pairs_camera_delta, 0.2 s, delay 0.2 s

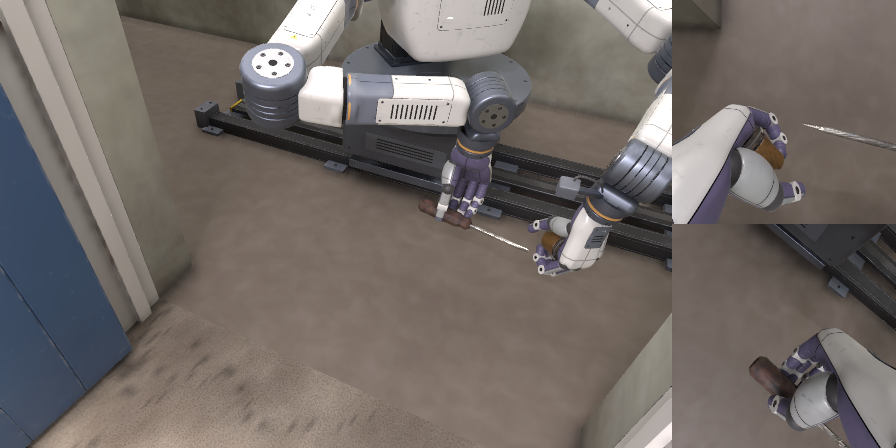R 192 -20 854, -31 92 23, 36 -11 93, 16, tips 15 31 124, 18 62 125, 5 60 125, -13 58 121, -28 59 109. L 354 38 832, -30 3 95, -4 -100 2, 22, tips 15 -18 126, 22 -52 99, 3 -57 116, -12 -50 94, -21 -40 91. Base. Camera 746, 1 -74 -67

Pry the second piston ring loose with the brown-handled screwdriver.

R: position x=+21 y=-6 z=-5 rotation rx=-2.7 ry=-5.4 rz=+2.1 grip=-15 thumb thumb_x=+1 thumb_y=+38 thumb_z=-18 index index_x=+2 index_y=-26 index_z=-11 middle middle_x=+0 middle_y=-10 middle_z=-4 ring ring_x=+1 ring_y=-5 ring_z=-2 little little_x=+0 little_y=+0 little_z=+0 | L: position x=+0 y=+0 z=+0 rotation rx=-0.1 ry=+0.0 rz=+0.0 grip=-11 thumb thumb_x=-1 thumb_y=-12 thumb_z=-2 index index_x=+0 index_y=+0 index_z=-1 middle middle_x=+0 middle_y=+1 middle_z=+0 ring ring_x=+0 ring_y=+2 ring_z=-3 little little_x=+4 little_y=+6 little_z=-9 | base forward=+0 left=+0 turn_left=+0.0
